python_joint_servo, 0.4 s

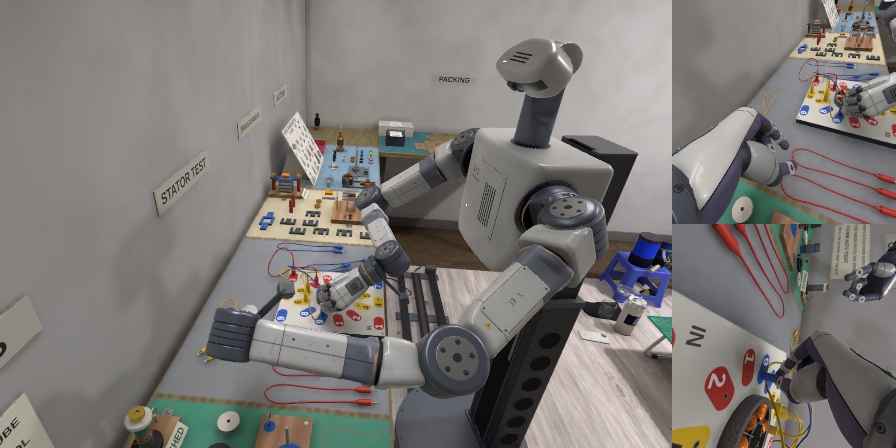R joints 48 21 -88 114 -6 -87 25, 486 -5 62, 54 -45 -71, 64 77 0, 0, tips 16 44 122, 18 53 125, 6 45 65, -10 42 58, -22 41 53. L joints 63 33 -49 55 102 -88 -36, 610 199 159, -43 -25 -87, -50 86 0, 8, tips 15 -30 125, 15 -63 125, 6 -43 74, -10 -40 66, -22 -39 60. Torso joints 719. Base. Camera 550 777 744, -9 -87 -48, -100 9 3
right.servo_j([0.846, 0.358, -1.535, 1.983, -0.103, -1.519, 0.439])
right.gripper.move(0.000)
right.move_thumb(0.016, 0.044, 0.122)
right.move_index(0.018, 0.053, 0.125)
right.move_middle(0.006, 0.045, 0.065)
right.move_ring(-0.010, 0.042, 0.058)
right.move_little(-0.022, 0.041, 0.053)
left.servo_j([1.096, 0.568, -0.850, 0.957, 1.785, -1.532, -0.624])
left.gripper.move(0.008)
left.move_thumb(0.015, -0.030, 0.125)
left.move_index(0.015, -0.063, 0.125)
left.move_middle(0.006, -0.043, 0.074)
left.move_ring(-0.010, -0.040, 0.066)
left.move_little(-0.022, -0.039, 0.060)
torso.move(0.719)
base.move(0.000, 0.000, 0.000)

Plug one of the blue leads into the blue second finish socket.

right.servo_j([0.849, 0.358, -1.534, 1.980, -0.098, -1.520, 0.431])
right.gripper.move(0.010)
right.move_thumb(0.015, 0.029, 0.125)
right.move_index(0.015, 0.064, 0.126)
right.move_middle(0.006, 0.043, 0.074)
right.move_ring(-0.010, 0.041, 0.064)
right.move_little(-0.021, 0.039, 0.060)
left.servo_j([1.095, 0.569, -0.850, 0.959, 1.785, -1.532, -0.624])
left.move_index(0.015, -0.064, 0.126)
left.move_middle(0.006, -0.043, 0.075)
left.move_ring(-0.010, -0.041, 0.066)
left.move_little(-0.021, -0.039, 0.060)
